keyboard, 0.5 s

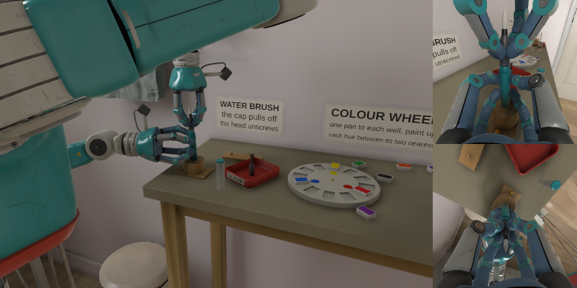R -67 194 686, 0 100 -1, -61 -1 -79, 7, tips 0 -11 122, 12 0 123, 0 10 122, -8 0 123. L -68 253 685, 100 1 -5, -3 -71 -71, 20, tips 0 16 122, 17 0 122, 0 -17 122, -17 0 122. Base. Camera 1187, -1 35 94, 100 3 0

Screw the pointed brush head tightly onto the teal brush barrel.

R> d2 w2 e56 x7 index 0 -1 0 ring 0 -1 -1 L> x15
